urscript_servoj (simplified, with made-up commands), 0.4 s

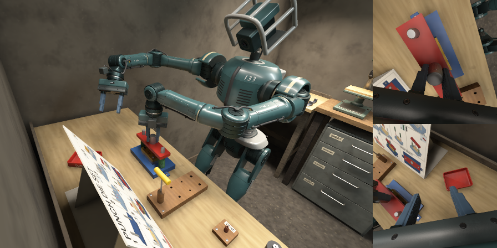R joints 90 60 -84 89 -76 59 -23, 579 -256 212, 41 48 -78, 76 -65 0, 58. L joints 84 -6 -84 66 -99 93 -58, 468 -102 119, 1 0 -100, -76 64 -1, 26. Torso joints 428. Base. Camera 832 463 594, -60 -62 -50, -76 64 11
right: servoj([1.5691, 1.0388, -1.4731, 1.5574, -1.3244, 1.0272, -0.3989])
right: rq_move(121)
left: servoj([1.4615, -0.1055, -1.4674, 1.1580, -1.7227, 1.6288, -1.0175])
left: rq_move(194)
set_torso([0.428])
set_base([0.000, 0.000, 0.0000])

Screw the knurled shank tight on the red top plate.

right: servoj([1.5693, 1.0392, -1.4731, 1.5583, -1.3249, 1.0272, -0.3981])
left: servoj([1.4877, -0.0985, -1.5061, 1.1690, -1.6886, 1.5980, -1.8913])
left: rq_move(255)
set_base([0.000, 0.000, 0.0001])
